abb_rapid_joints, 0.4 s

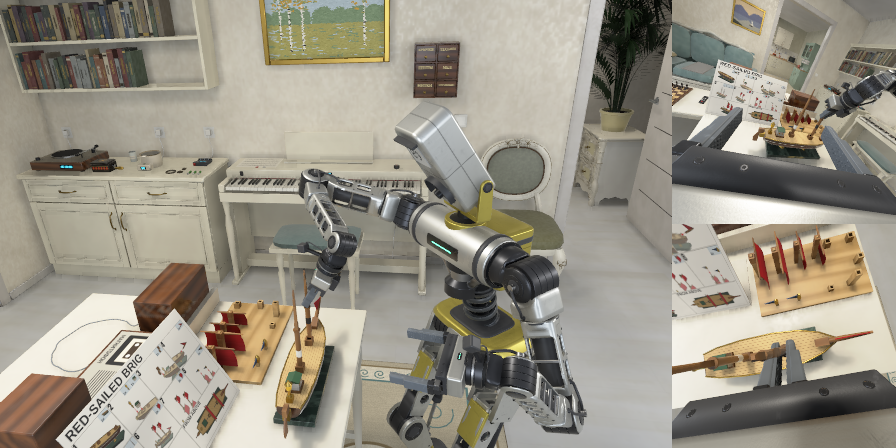R joints 110 41 -109 128 -107 93 122, 409 -192 1004, 40 -31 -87, -60 -80 1, 8. L joints -3 24 33 136 -84 73 -26, 374 218 1103, 62 -78 -7, -77 -62 13, 110. Torso joints 420. Base. Camera 808 814 1725, -40 -81 -42, -89 46 -4
T_ROB_R: MoveAbsJ [110.3,41.3,-109.4,128.1,-106.8,92.7,122.3], vmax, fine, tool0;
T_ROB_R: g_MoveTo 7.9;
T_ROB_L: MoveAbsJ [-2.9,23.7,32.6,135.6,-83.7,73.3,-26.1], vmax, fine, tool0;
T_ROB_L: g_MoveTo 110.0;
Set_torso [420.0];
Set_base [0.0,0.0,0.0];

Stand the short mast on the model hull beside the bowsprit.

T_ROB_R: MoveAbsJ [108.4,41.8,-110.6,128.1,-109.5,91.3,122.8], vmax, fine, tool0;
T_ROB_R: g_MoveTo 0.0;
Set_base [-0.2,0.0,0.0];
